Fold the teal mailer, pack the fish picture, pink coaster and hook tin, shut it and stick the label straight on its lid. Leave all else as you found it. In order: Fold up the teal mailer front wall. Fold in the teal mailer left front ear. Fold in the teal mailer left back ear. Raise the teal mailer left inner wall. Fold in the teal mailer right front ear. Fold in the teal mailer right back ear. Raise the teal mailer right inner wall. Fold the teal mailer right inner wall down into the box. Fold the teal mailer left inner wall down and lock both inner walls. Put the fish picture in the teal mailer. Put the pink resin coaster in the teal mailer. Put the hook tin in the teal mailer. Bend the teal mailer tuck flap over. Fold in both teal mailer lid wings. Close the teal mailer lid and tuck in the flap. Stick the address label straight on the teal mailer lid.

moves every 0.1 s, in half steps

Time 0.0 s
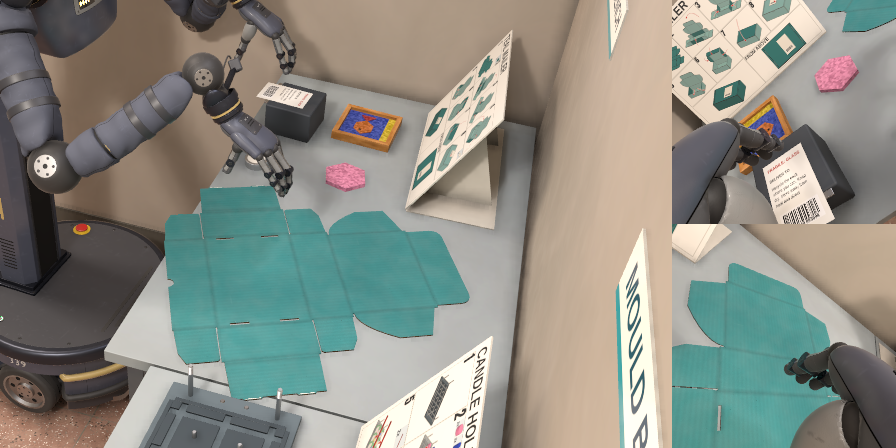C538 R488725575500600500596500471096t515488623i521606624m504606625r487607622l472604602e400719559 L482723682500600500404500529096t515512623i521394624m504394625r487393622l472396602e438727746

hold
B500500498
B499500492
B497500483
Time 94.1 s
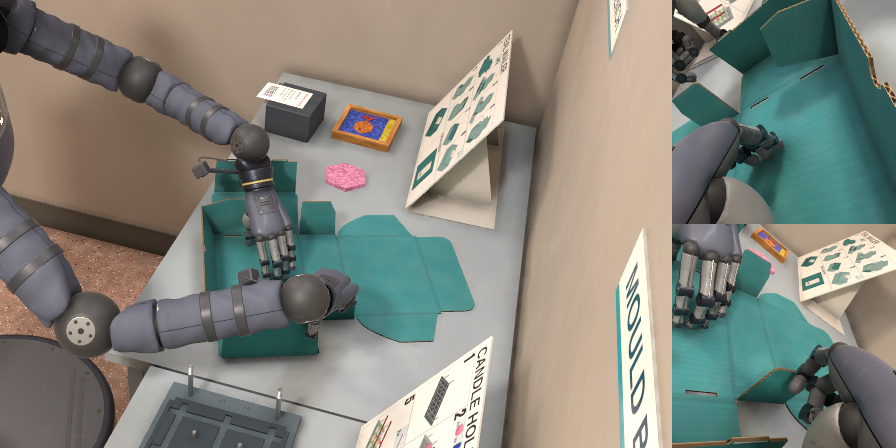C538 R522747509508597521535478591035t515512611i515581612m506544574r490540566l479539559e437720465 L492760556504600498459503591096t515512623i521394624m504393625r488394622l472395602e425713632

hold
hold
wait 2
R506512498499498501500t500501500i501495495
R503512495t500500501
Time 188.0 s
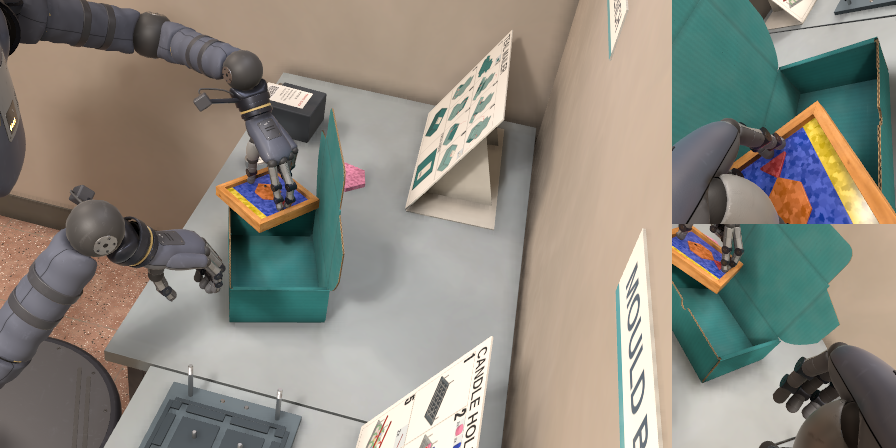C538 R468713485514598510579482559034t515522624i521571625m504571626r487571621l473574609e397730443 L492731572500600500437500578086t515496627i524394624m506394626r490459566l478461560e426698652

L507496445500538500500
L507498445501538499500
L509498444499538499500m494468487
L509498444499538499500
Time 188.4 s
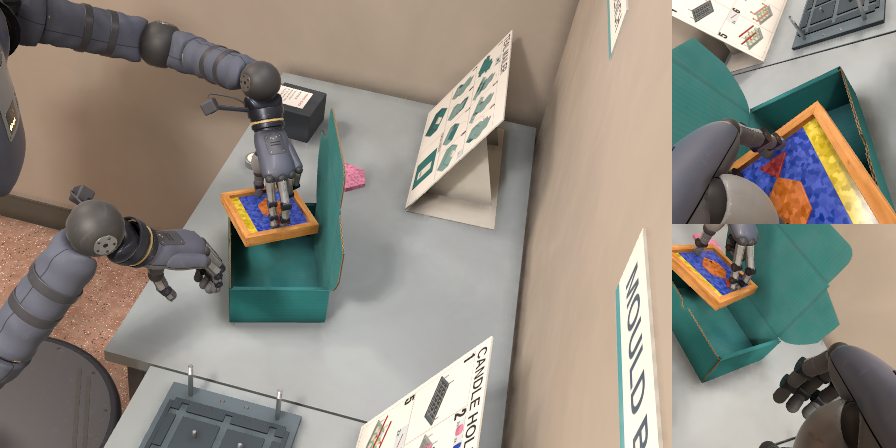C538 R468713485514598510579482559034t515522624i521571625m504571626r487571621l473574609e397730443 L494731560500600500461500592086t515496627i524394624m506394626r490459566l478461560e433697642

L507498445500538500500
L507498445500540500500t502547478
L507498448499536499500
L505498466499522499500
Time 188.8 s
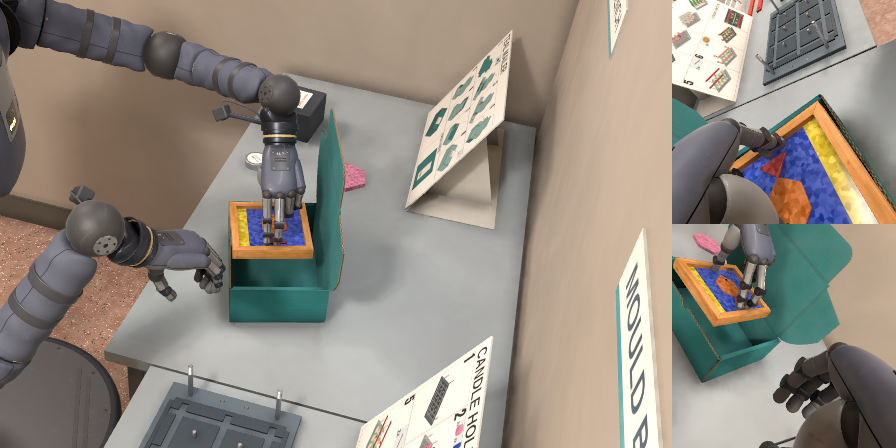C538 R468714484514598510579482559034t515522624i521571625m504571626r487571621l473574609e397730443 L496731549500600500487500599086t515496627i524394624m506394626r490459566l478461560e438696628

hold
hold
hold
L500498500500500500500m494469487
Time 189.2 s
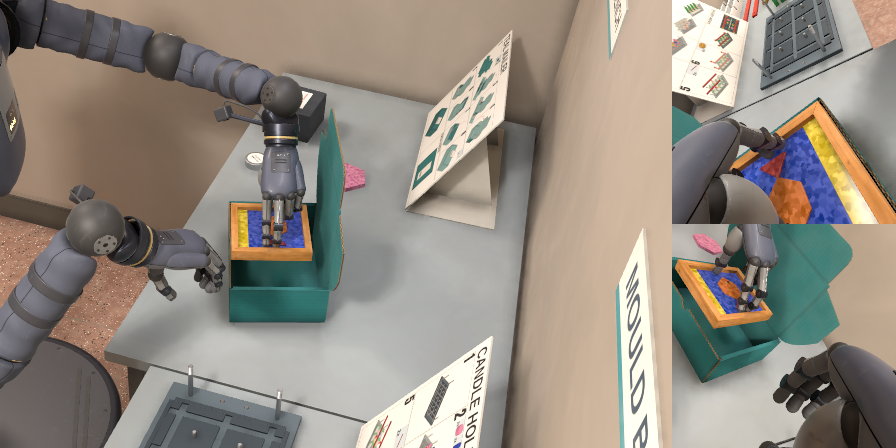C538 R468713485514598510579483559034t515522624i521571625m504571626r487571621l473574609e397730443 L496731549500600500488500599086t515496627i524394624m506394626r490459566l478461560e438695626

hold
hold
L499498501i504483491
L505504506
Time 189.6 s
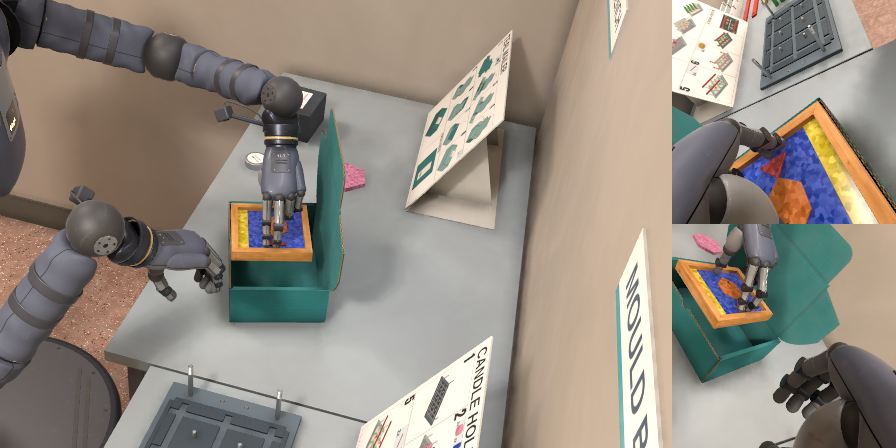C538 R468713485514598510579482559034t515522624i521571625m504571626r487571621l473574609e397730443 L496731549500600500488500599086t515496627i524394624m506394625r490459566l478461560e438695626

L519514512
L525532513m495468487
L518552508e498512491
L505566503
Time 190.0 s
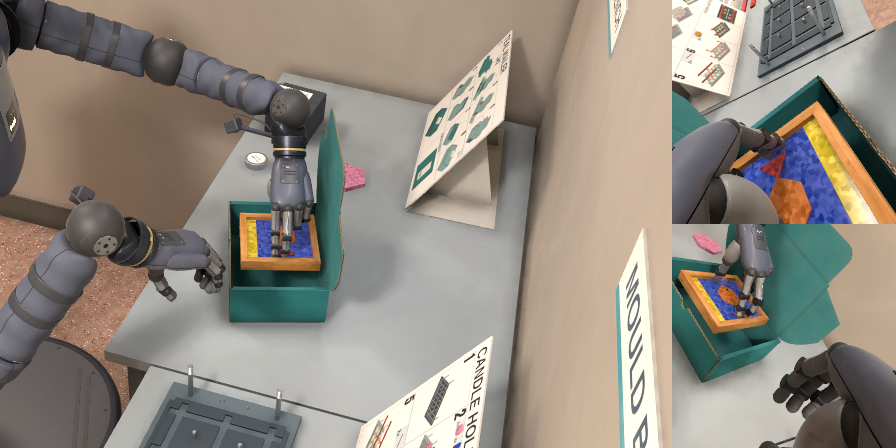C538 R468714485514598510579482559034t515522624i521571625m504571626r487571621l473574609e397730443 L500740551500600500488500599086t515496627i524394624m506394625r490459566l478461560e438697624

L500572503
L499566501
L500552500
L500538500
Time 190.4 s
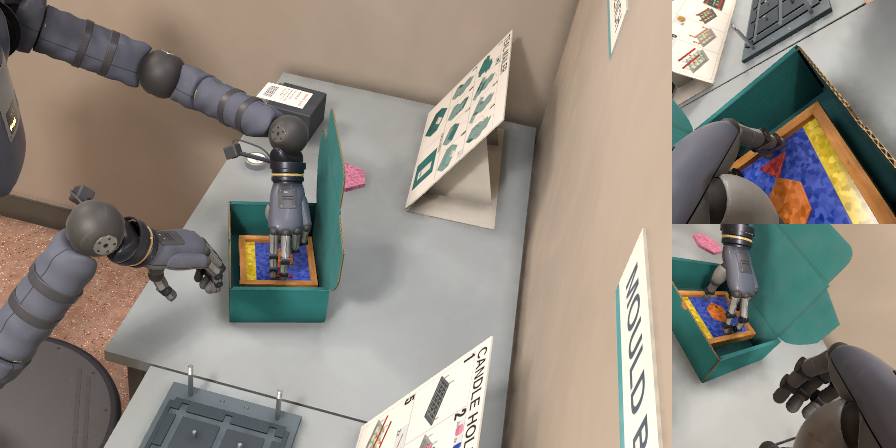C538 R468713485514598510579482559034t515522624i521571625m504571626r487571621l473574609e397730443 L500753551500600500488500599086t515496627i524394624m506394625r490459566l478461560e436703622

L500530500
L499518499m496468487
hold
Li505483492
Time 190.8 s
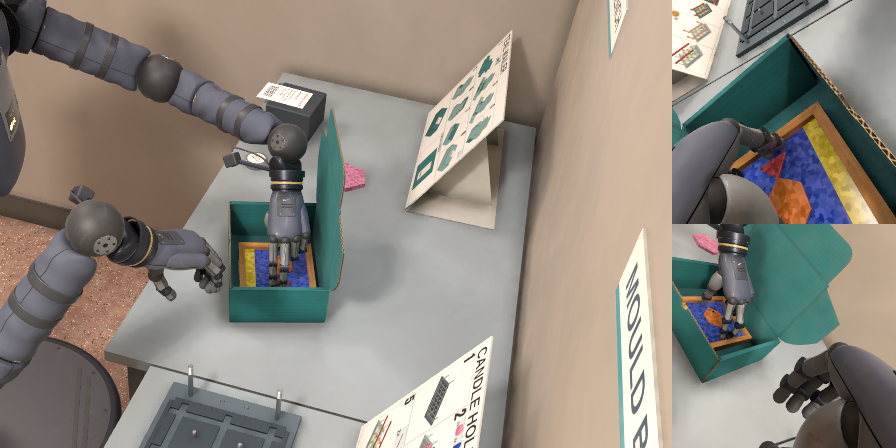C538 R468713485514598510579482559034t515522624i521571625m504571626r487571621l473574609e397730443 L500756551500600500488500599087t515496627i524394624m506394626r490459566l478461560e436705620

hold
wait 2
Li504484492
Lt502536487i503490496m497476492
Lt501510496i500507501m500503499
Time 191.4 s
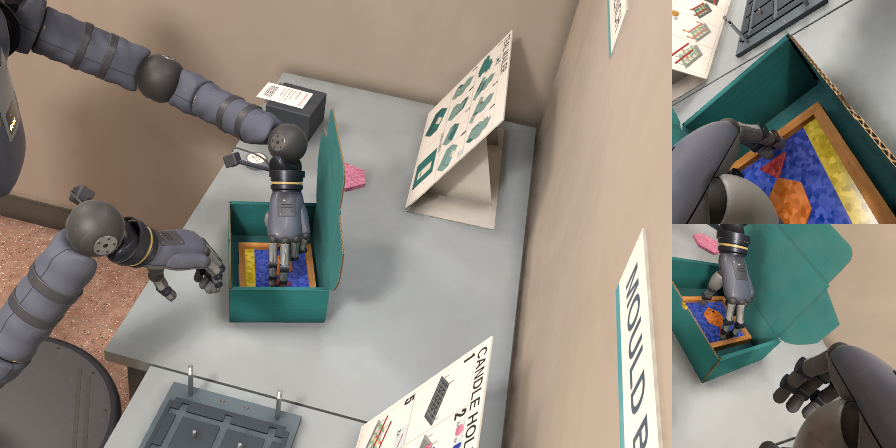C538 R468713485514598510579482559034t515522624i521571625m504571626r487571621l473574609e397730443 L500756551500600500488500599087t515496627i524394624m506394626r490459566l478461560e436705620

Lt500504498i500510502m500510500
Lt500501498m500511500
Lt500497499i500507501m500505500
Lt500501499i500506500m500505500
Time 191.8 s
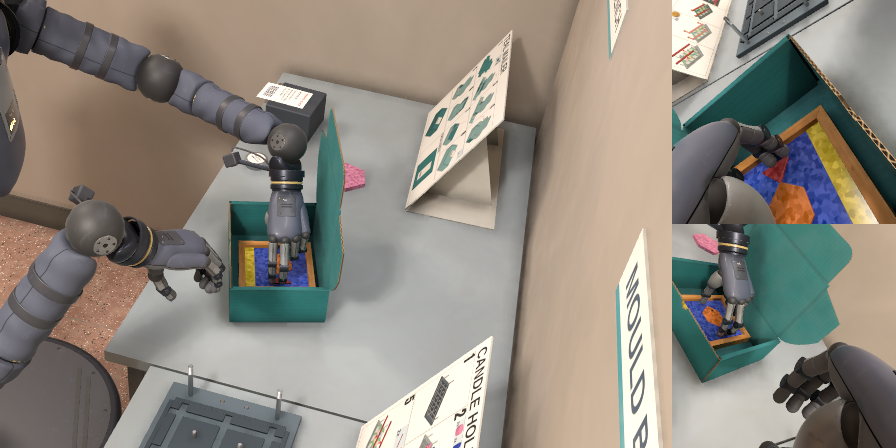C538 R468713485514598510579482559034t515522624i521571625m504571626r487571621l473574609e397730443 L500756551500600500488500599077t515498625i524406626m506405625r490459566l478461560e436705621

Lt500501500i500501500m500501500
Lt501484500i499507501m500509500r500500498l500499499
Lt501469498i499514501m500516499r500500497l501500497
Lt502468496i499516500m500517498r500500497l501499497
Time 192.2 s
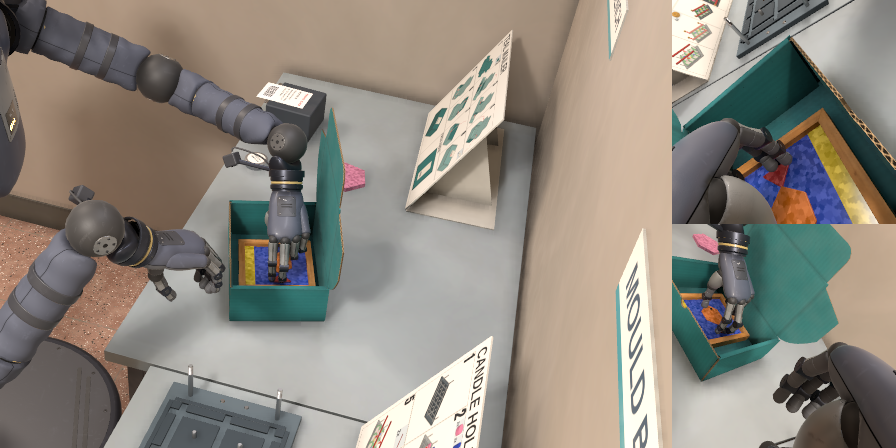C538 R468713485514598510579482559034t515522624i521571625m504571626r487571621l473574609e397730443 L500756551500600500488500599058t517486625i523415626m506411626r490460564l479461558e436705621

Lt500483498i499507500m500511499r500500497
Lt498494499i500501500m500506499r500500497l501499498
Lt498501500i500497500m501503499r500500497l500500498
Lt497506500i500495500m501501500r500500497l500500498
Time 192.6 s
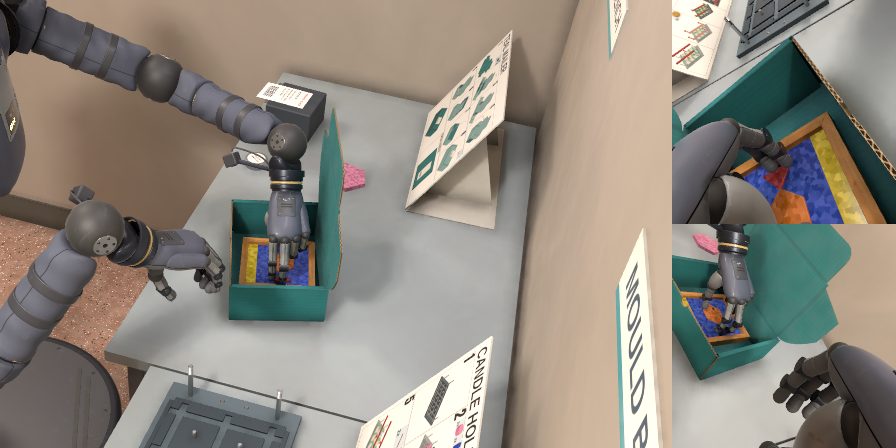C538 R468713485514598510579482559034t515522624i521571625m504571626r487571621l473574609e397730443 L500756551500600500488500599055t518484625i523415626m506412625r490460560l479460555e436705621

Lt497508500i500493500m500499500r500499497l500500498
Lt498508500m500498500r500500498
L500484500t500508500i500495500m500496500r500500499
L500456500t500513500i501491500m500490501r500500503l500500502
